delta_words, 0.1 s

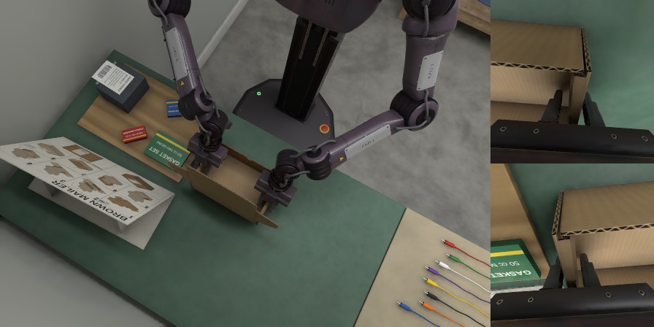R -98 1145 341, -21 92 -35, 86 0 -51, 24. L 102 1144 226, -21 91 -35, 86 1 -51, 30. Base. Camera 1974, 3 95 30, 100 -3 0

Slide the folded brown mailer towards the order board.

R up 40 away 1 tipaway 0 open 5 L up 42 near 1 tipnear 1 B500500500
